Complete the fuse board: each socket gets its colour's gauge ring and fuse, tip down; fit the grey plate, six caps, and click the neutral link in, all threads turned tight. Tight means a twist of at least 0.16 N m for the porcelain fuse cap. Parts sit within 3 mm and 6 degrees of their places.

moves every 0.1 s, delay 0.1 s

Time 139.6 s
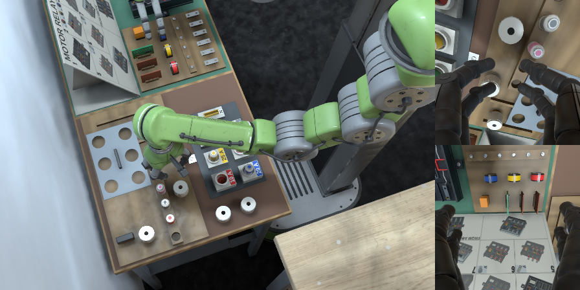C568 R453760451499600500533500406126t518426647i518574647m482574647r482426647e526723448 L464788349502600500421501439030t519523646i518477646m482477646r482523647e537741352

L490512489500498502500
L498508497
hold
hold
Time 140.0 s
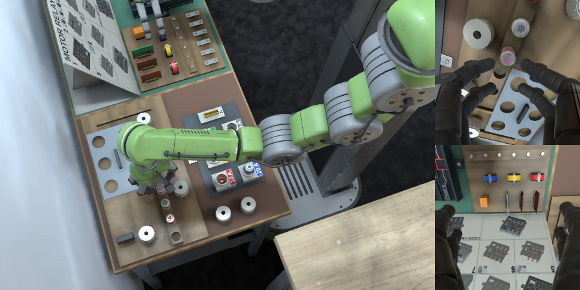C568 R453760451500600500533500406126t518426647i518574647m482574647r482426647e527723448 L459792345501600500422501437030t519523646i518477646m482477646r482523647e535741351

hold
L500505499
L500510499
L501512500
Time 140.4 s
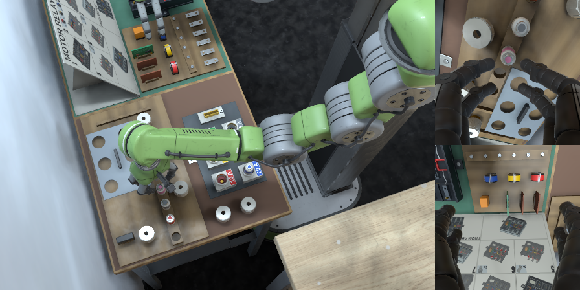C568 R453760451500600500533500406126t518426647i518574647m482574647r482426647e526723448 L459794345500600500422500437030t519523646i518477646m482477646r482523647e536742351

L501511500
L502509500
L501505500
L501502500
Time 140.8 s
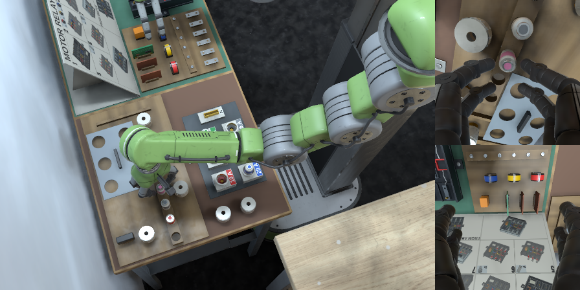C568 R453760451500600500533500406126t518426647i518574647m482574647r482426647e526723448 L459799345500600500422500437030t519523646i518477646m482477646r482523647e536743351

hold
hold
hold
Lt500496500i500505500m500505500r500495500
Li500509500m500509500
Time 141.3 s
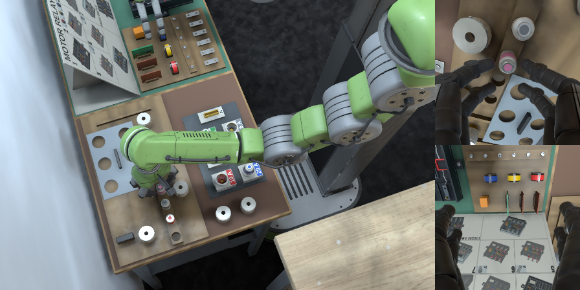C568 R453760451500600500533500406126t518426647i518574647m482574647r482426647e526723448 L459799345500600500422500437029t519522646i518477646m482477646r482522647e536743351

Lt500496500i500504500m500504500r500495500
Lt500496500i500505500m500504500r500495500
Lt500496500i500503500m500503500r500496500
Lt500498500i500501500m500501500r500499500
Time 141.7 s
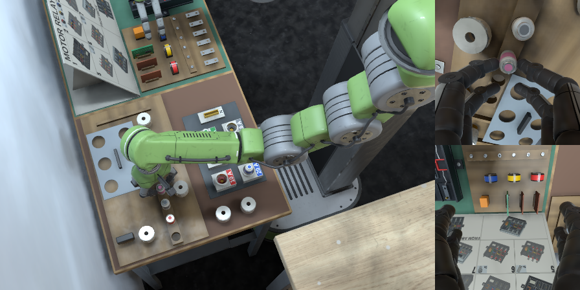C568 R453760451500600500533500406126t518426647i518574647m482574647r482426647e526723448 L459799345500600500422500437019t519518647i518483647m482484646r482516647e536743351

Lt500497499i500505498m500504499r500496498
Lt500495498i500509496m500507497r500493497
hold
Lt500494498i500509497m500506498r500494498
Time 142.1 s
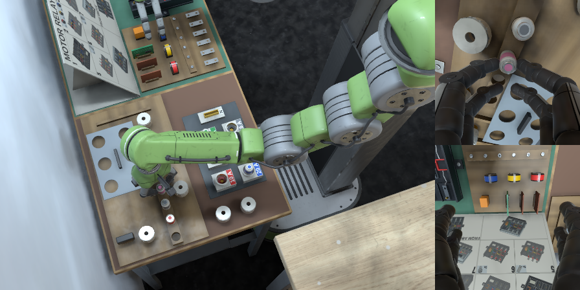C568 R453760451500600500533500406126t518426647i518574647m482574647r482426647e526723448 L459799345500600500422500437017t519517647i518484646m482490644r482510644e536743351

hold
Lm500501500r500498500
hold
hold
L501492499
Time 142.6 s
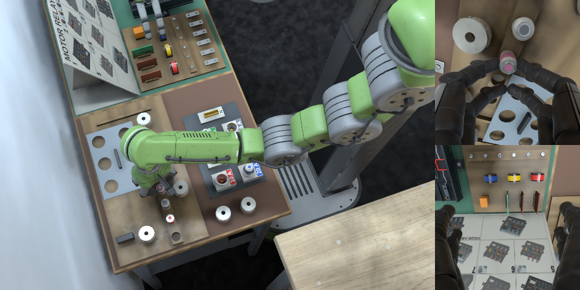C568 R453760451500600500533500406126t518426647i518574647m482574647r482426647e526723448 L459799345500600500422500437017t519517647i518484646m482492644r482507644e536743351

L501482499
L501468500499500500500
L503459502
L513463507500501500500
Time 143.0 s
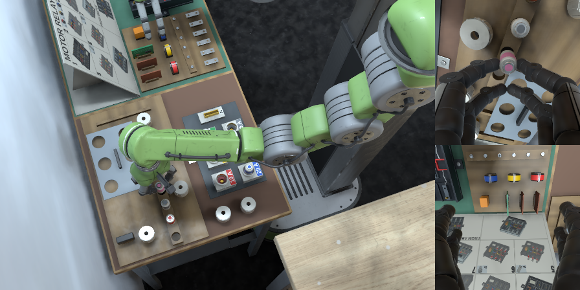C568 R453760451500600500533500406126t518426647i518574647m482574647r482426647e526723448 L459789345500600499422499437017t519517647i518484646m482492644r482507644e535740351

L526474514
L540487522500502499500
L550494528500502499500
L555499530500503499500
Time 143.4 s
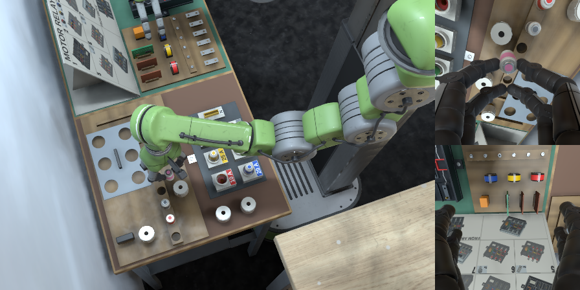C568 R453760451500600500533500406126t518426647i518574647m482574647r482426647e526723448 L472780352499600499421499439017t519517647i518484646m482492644r482507644e549742354

L555500530500503499500
L555501530
L555502530501502498500
L552505529501503498500
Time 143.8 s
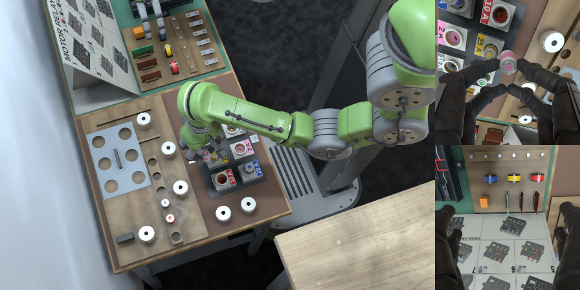C568 R453760451500600500533500406126t518426647i518574647m482574647r482426647e526723448 L495780365498600499419498441017t519517647i518484646m482492644r482507644e569745355

L548510526500503499500
L533521517
L518530509
L507528504
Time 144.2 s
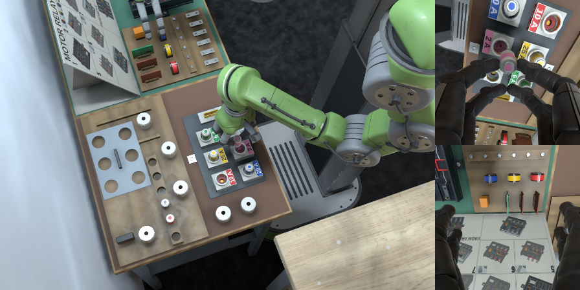C568 R453760451500600500533500406126t518426647i518574647m482574647r482426647e526723448 L511786374499600499417498444017t519517647i518484646m482492644r482507644e582749352

L503521502
L501511500
hold
hold
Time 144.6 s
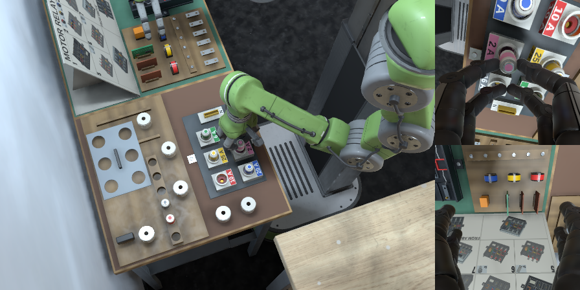C568 R453760451500600500533500406126t518426647i518574647m482574647r482426647e526723448 L512793374500600499417499444017t519517647i518484646m482492644r482507644e583751351

hold
hold
L501500501501501500500
L500501501
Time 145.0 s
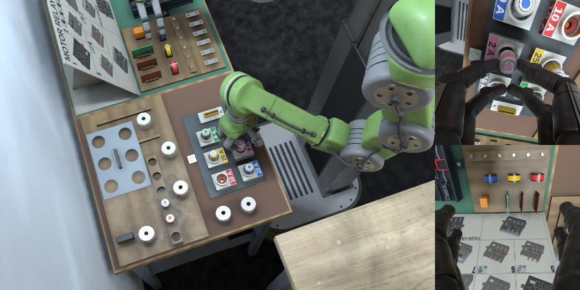C568 R453760451500600500533500406126t518426647i518574647m482574647r482426647e526723448 L512793374500600500417499444017t519517647i518484646m482492644r482507644e583751351

L500502500
L501504500
L501506500
L501507500
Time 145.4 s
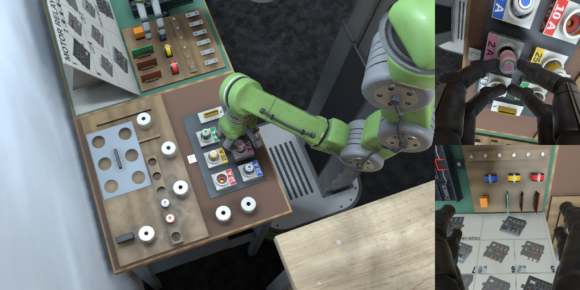C568 R453760451500600500533500406126t518426647i518574647m482574647r482426647e526723448 L512795375500600500417500444017t519517647i518484646m482492644r482507644e583751351

L502507500
L501506500
hold
hold
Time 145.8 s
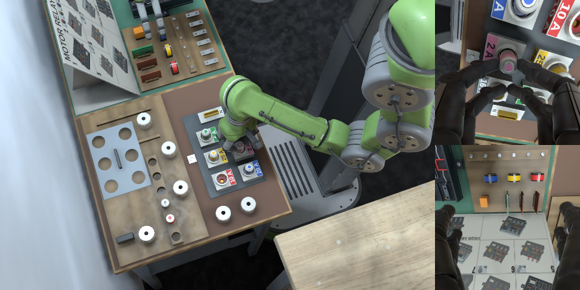C568 R453760451500600500533500406126t518426647i518574647m482574647r482426647e526723448 L512798375500600500417500444017t519517646i518484646m482492644r482507644e584752351

hold
Lt500495498i500506499
Lt500498500i500502500
Lt500501500i500499500m500499500r500501500
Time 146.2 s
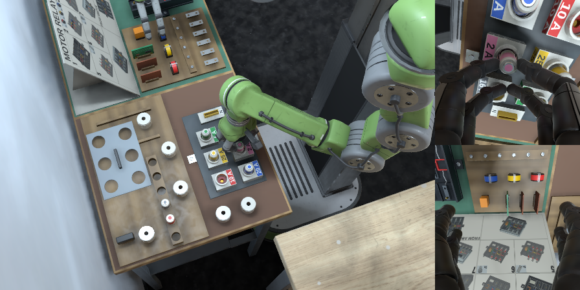C568 R453760451500600500533500406126t518426647i518574647m482574647r482426647e526723448 L512798375500600500417500444018t519517646i518483646m482492644r482507644e584752351

Lt500502500m500498500r500502500
Lt500502499i500498499m500497500r500503500
Lt500503500i500498500m500497500r500503500
L501500500t500505500i500495500m500492501r500508501
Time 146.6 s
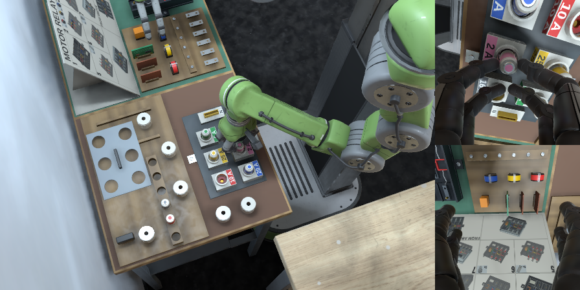C568 R453760451500600500533500406126t518426647i518574647m482574647r482426647e526723448 L512798375500600500417500444022t519520646i518482646m482489644r482510644e584752351

Lt500503501m500490502r500511502
Lt500502500m500491502r500510502
Lm500494502r500507502
Lm500496501r500504501
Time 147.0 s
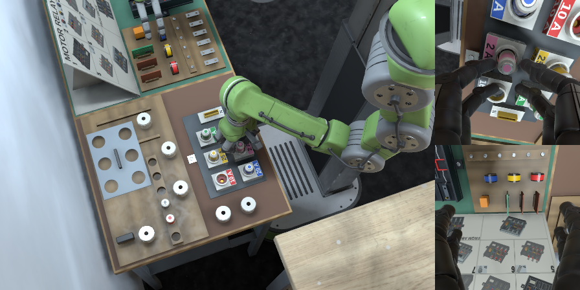C568 R453760451500600500533500406126t518426647i518574647m482574647r482426647e526723448 L512798375500600500417500444029t519523647i518478646m482480646r482520646e584752351

hold
Lr500502500
hold
hold
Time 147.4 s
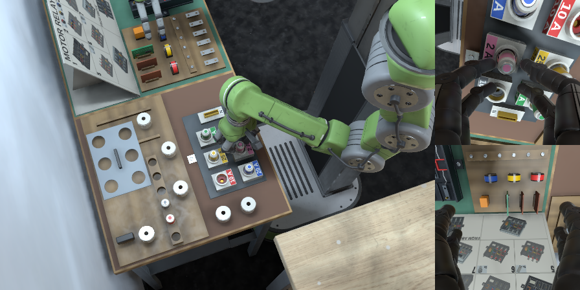C568 R453760451500600500533500406126t518426647i518574647m482574647r482426647e526723448 L512798375500600500417500444030t519523646i518477646m482477646r482523646e584752351

hold
L501491500
L500482499
L492477492
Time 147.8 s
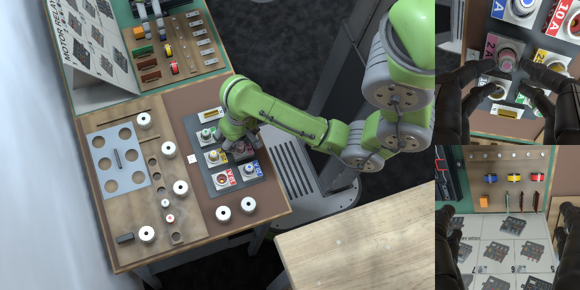C568 R453760451500600500533500406126t518426647i518574647m482574647r482426647e526723448 L512794374500600500417500444030t519523646i518477646m482477646r482523646e583751352

L481477483500501499500
L466483472500502499500
L456491464500503500500
L451497460
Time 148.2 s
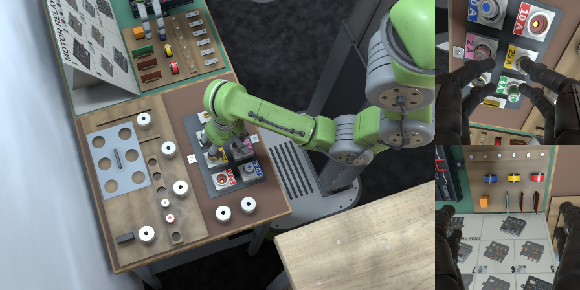C568 R453760451499600500533500406126t518426647i518574647m482574647r482426647e526723448 L498787364501600501415501447030t519523646i518477646m482477646r482523646e571749354

L451499459499502501500
L451500459499503501500
L452500459499503501500
L454503462499502501500
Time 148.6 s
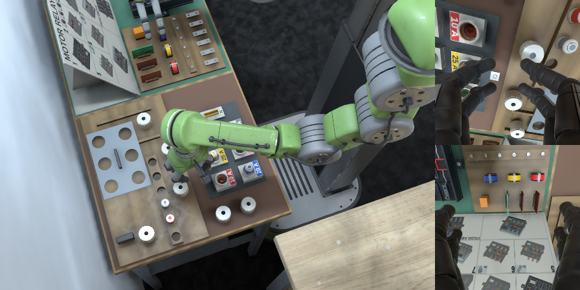C568 R453760451499600500533500406126t518426647i518574647m482574647r482426647e526723448 L477787346501600501414501450030t519523646i518477646m482477646r482523646e550745352

L458507466499502501500
L471511476
L485513487
L496509496
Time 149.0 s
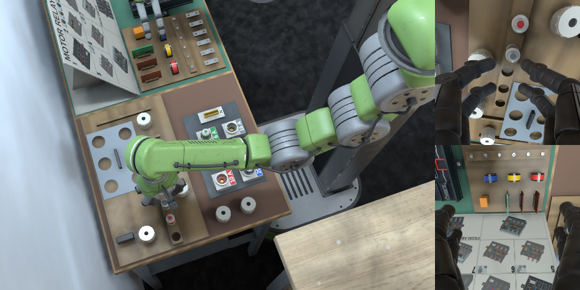C568 R453760451500600500533500406126t518426647i518574647m482574647r482426647e526723448 L464792336502600501413502451030t519523646i518477646m482477646r482523646e538742348

hold
hold
hold
L500505500500501501500
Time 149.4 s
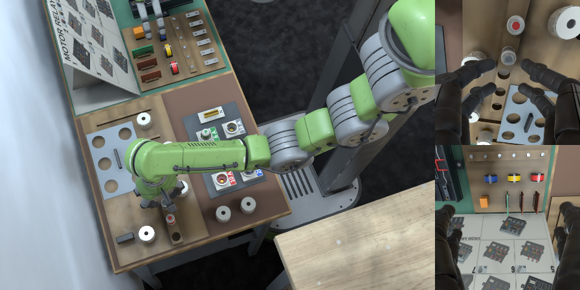C568 R453760451499600500533500406126t518426647i518574647m482574647r482426647e526723448 L464793336501600500413501451030t519523646i518477646m482477646r482523646e538743348

L500510499
L501512499500500501500
L502511500
L502508501
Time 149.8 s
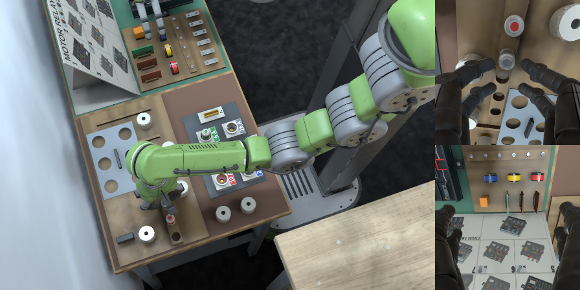C568 R453760451500600500533500406126t518426647i518574647m482574647r482426647e526723448 L463797335500600500412500452030t519523646i518477646m482477646r482523646e539744348

L502505500
L501502500
hold
hold
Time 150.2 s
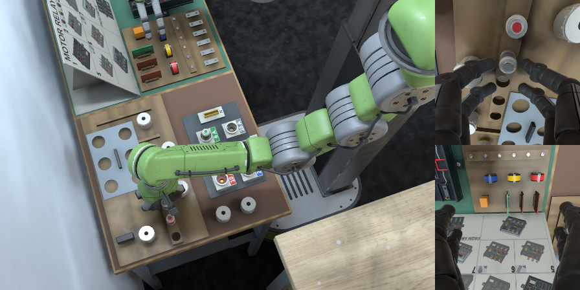C568 R453760451500600500533500406126t518426647i518574647m482574647r482426647e526723448 L463799336499600500412500452030t519523646i518477646m482477646r482523646e540744348

hold
Lt500495500i500504500m500504500r500495500
hold
Lm500504500
Lt500495500i500504500m500504500r500495500
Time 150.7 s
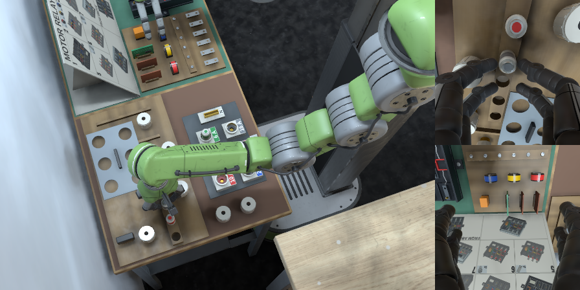C568 R453760451500600500533500406126t518426647i518574647m482574647r482426647e526723448 L463799336499600500412499452022t519518646i518481646m482481646r482519646e540744348

Li500504500m500504500r500495500
Li500504500m500504500
Lt500498499i500504499m500503499r500497499
Lt500495497i500508497m500506497r500494497
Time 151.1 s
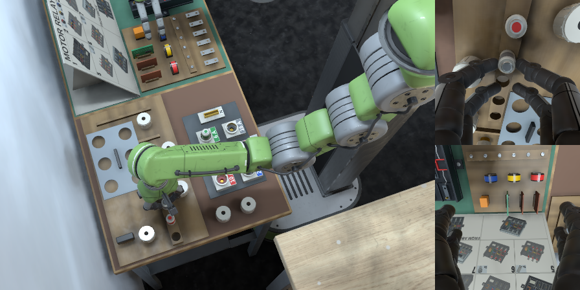C568 R453760451500600500533500406126t518426647i518574647m482574647r482426647e526723448 L463799336499600500412499452018t519517647i518482647m482485646r482514646e540744348

hold
Lt500493498i500509497m500506498r500494498
hold
Lm500502500r500498500
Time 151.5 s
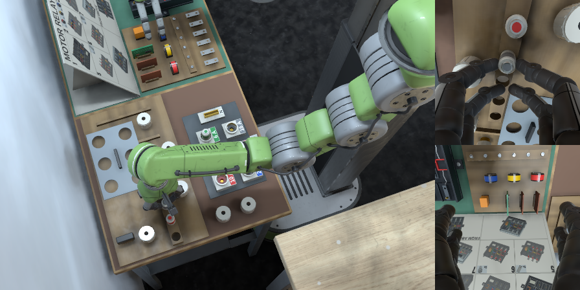C568 R453760451500600500533500406126t518426647i518574647m482574647r482426647e526723448 L463799336499600500412499452017t519516646i518483646m482491643r482508644e540744348

hold
hold
L501491500
L501480500
